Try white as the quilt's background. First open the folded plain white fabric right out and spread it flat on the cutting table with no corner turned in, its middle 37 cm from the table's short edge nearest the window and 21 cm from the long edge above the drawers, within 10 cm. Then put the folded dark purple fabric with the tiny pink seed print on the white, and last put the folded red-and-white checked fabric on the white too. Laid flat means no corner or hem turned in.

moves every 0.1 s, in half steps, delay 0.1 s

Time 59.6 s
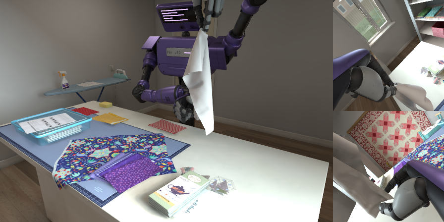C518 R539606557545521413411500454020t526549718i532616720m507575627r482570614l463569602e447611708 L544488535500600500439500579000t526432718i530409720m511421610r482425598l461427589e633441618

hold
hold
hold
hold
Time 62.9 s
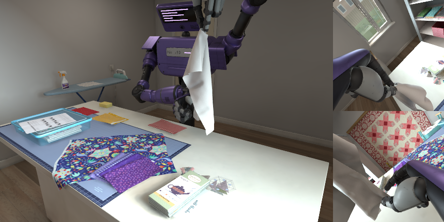C518 R538606556545521413411500454002t527572718i536626720m503576630r482571615l463569604e446611708 L544488535500600500439500579000t526432718i530409720m511421610r482425598l461427589e633441618

hold
Rt500500499i499503499
Rt501511496i500492498m500500497r500500497l500500497
Rt502521492i502480496m500499494r500500495l501500495
Rt502525490i502474494m500499494r500500495l501501495
Rm500499494r500500495l502501496
Rt498484505i495511502m501501505r500500505l500499504
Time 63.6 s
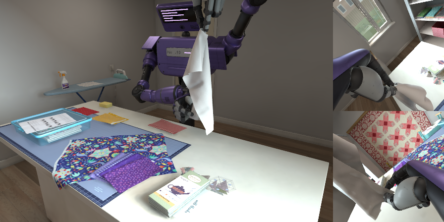C518 R538606556545521413411500454000t528589712i538612717m503575624r482570611l463569600e446611708 L544488535500600500439500579000t526432718i530409720m511421610r482425598l461427589e633441618

R501498503t500495502i495500501m503501503r500500502l500499502
R499498504t501506497i496489497m503502497r500502497l500501498
Rt502518492i499479494m503500494r500500495l502501496
R501498503t498486505i495512503m502500500r500500499l501500500
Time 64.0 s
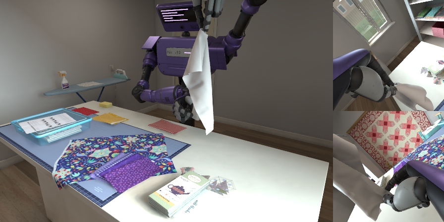C518 R537606556545521413411500454000t528585713i534612717m506576624r483571611l462569600e446611708 L544488535500600500439500579000t526432718i530409720m511421610r482425598l461427589e633441618

Rt499492503i496505502m502500507r500499505l500499505
Rt501504499i498493499m502501502r500501501l500500501
Rt503523491i502475493m501500495r500501496l501501496
Rt499491503i497506501m501500499r500500499l501500500
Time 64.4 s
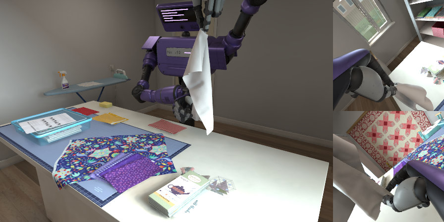C518 R537606556545521413411500454000t527580715i530614718m509576626r483571612l462569601e446611709 L544488535500600500439500579000t526432718i530409720m511421610r482425598l461427589e633441618

Rt499491503i497506502m500500507r500499506l500499505
Rt500502499i499495499m501500504r500500503l500500503
Rt502520492i502478494m501501496r499501496l501501496
Rt503523490i503475492m501500494r500500495l502501496
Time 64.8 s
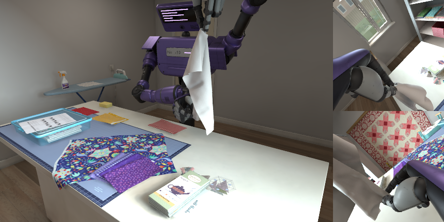C518 R537606556545521413411500454000t527578716i528614718m510575627r483570613l462569603e446611709 L544488535500600500439500579000t526432718i530409720m511421610r482425598l461427589e633441618

Rt499491503i498507502m500500505r500499504l501499504
Rt500502499i499496499m500500504r500500503l500499503
Rt501513495i501486496m500501498r499502497l500501498
Rt503520491i503478493m500500494r500500495l501501496
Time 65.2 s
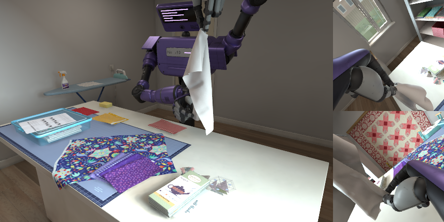C518 R537606556545521413411500454000t527580715i528609717m511575627r483570613l463568602e446611709 L544488535500600500439500579000t526432718i530409720m511421610r482425598l461427589e633441618

Rt502519492m500500494r500501495l501501496
Rm500500495r500501495l501501496
Rm500500495r500501495l501501496
Rm500500495r500501495l500501496
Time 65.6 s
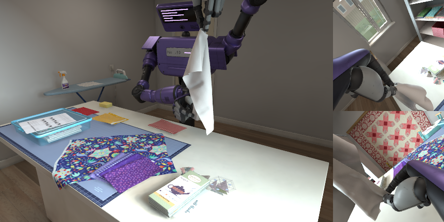C518 R537606556545521413411500454000t527582714i528606717m511576619r483572606l463570596e446611709 L544488535500600500439500579000t526432718i530409720m511421610r482425598l461427589e633441618

Rm500500495r499501495l500501496
Rm500501495r499501496l500501496
Rm500501496r499502497l500501497
Rm500502497l500501498
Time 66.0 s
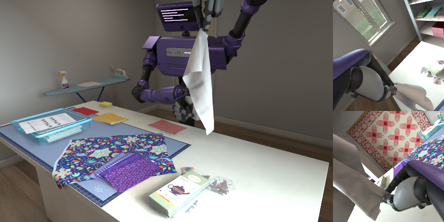C518 R537606556545521413411500454000t527582714i528606717m512577613r483572600l462572591e446611709 L544488535500600500439500579000t526432718i530409720m511421610r482425598l461427589e633441618

Rr500503498l500501499
hold
hold
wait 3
R494482494503498502500 L527496473500498500500
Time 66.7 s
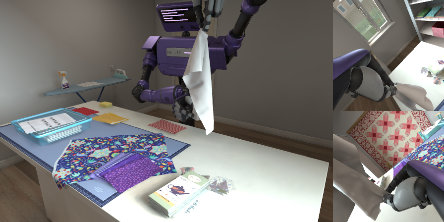C518 R537606556545521413411500454000t527582714i528606717m512579610r483575598l461573589e446611709 L544488535500600500439500579000t526432718i530409720m511421610r482425598l461427589e633441618

R489468488507494507500e473466483 L554496442500496500500
R487462484511492509500e461450475 L570498426
R488464482511492509500e455436470 L570502426499496502500
R485462486511492509500e453424467 L566502431
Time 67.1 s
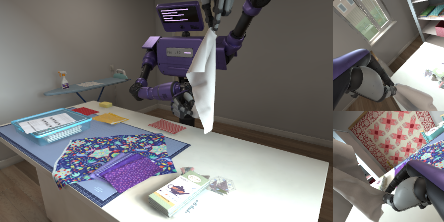C518 R535600554547527416413499451000t527582714i528606717m512579610r483575598l461573589e442605706 L555488523500600502437499578000t526432718i530409720m511421610r482425598l461427589e636443616

R483460486511492509500e455424470 L564502434496496499500
R484460485511492509500e455420473 L565510433496494499500
R488460482511490509500e459410471 L565516430496494499500
R486460481512490510500e465418477 L565524430496494499500
